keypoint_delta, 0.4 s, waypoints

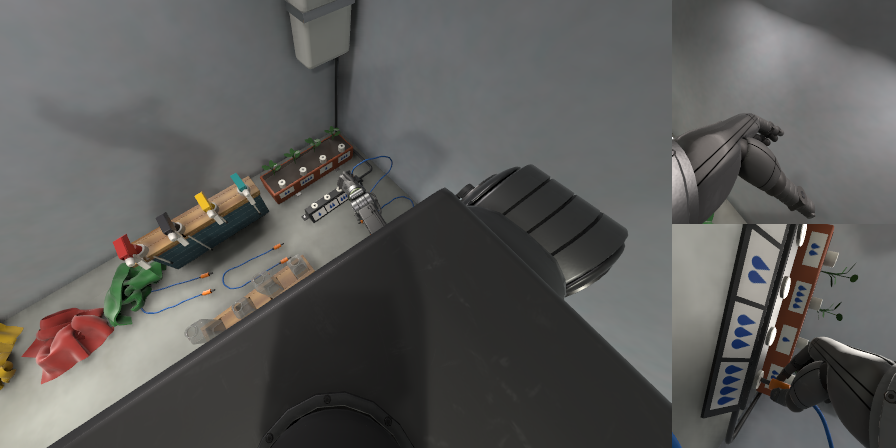R 58 715 516, 33 48 81, -92 -4 40, 3, tips 12 28 104, 13 48 106, 5 38 53, -9 36 47, -19 35 42. L -446 73 100, 3 31 95, 100 3 -5, 81, tips 13 10 103, 18 -89 104, 3 -89 105, -11 -90 102, -24 -88 86. Base. Head -34 66. Camera 783, 0 91 41, 100 0 0

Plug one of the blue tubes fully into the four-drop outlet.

R501504499496499502504499499t503516494i503484493m500500500r500500501l501500500 L500500500501500500501500500 B500500500
